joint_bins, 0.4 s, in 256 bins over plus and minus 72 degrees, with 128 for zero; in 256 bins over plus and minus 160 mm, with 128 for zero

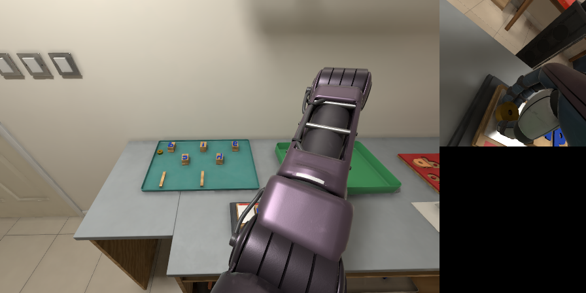R joints -3 110 -94 89 -11 52 -19, -5 -516 54, 3 -7 -100, -42 91 -7, 20, tips 11 23 104, 21 54 106, 5 57 105, -8 34 51, -17 33 46. Torso joints 680. Base. Head -59 40. Camera 93 -77 610, 40 -65 -65, -86 -52 0

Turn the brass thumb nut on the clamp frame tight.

140 122 96 119 193 146 148 19 129 129 128 128 128 128 128 128 128 128 128 126 128 128 127 128 128 128 128 128 128
